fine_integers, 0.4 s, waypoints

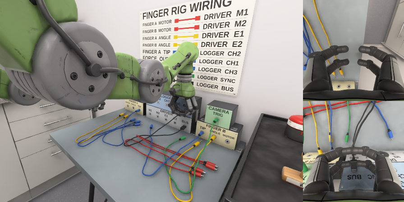R 633 -113 101, 0 0 -100, 1 100 0, 0, tips 18 -7 129, 18 3 129, -18 13 129, -18 -13 128. L 465 311 60, 0 0 -100, 1 100 0, 21, tips 18 18 131, 18 -19 130, -18 -18 131, -18 18 131. Base. Camera 86 -402 370, 73 61 -32, 65 -76 1
63262,-11285,10134,115,31399,-2,0,1826,-701,12903,1842,321,12883,-1842,1350,12938,-1842,-1269,12823,46495,31085,6036,-104,-31392,-26,2100,1845,1843,13089,1842,-1857,13042,-1842,-1789,13064,-1842,1782,13057,0,0,0

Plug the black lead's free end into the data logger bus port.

63925,-11314,10371,114,31323,-10,0,1840,794,11763,1842,-2043,10901,-1842,-1190,11177,-1842,1161,11186,46522,31087,6013,-106,-31383,-16,2124,1845,1838,13089,1842,-1846,13048,-1842,-1778,13070,-1842,1767,13058,-1,-5,1
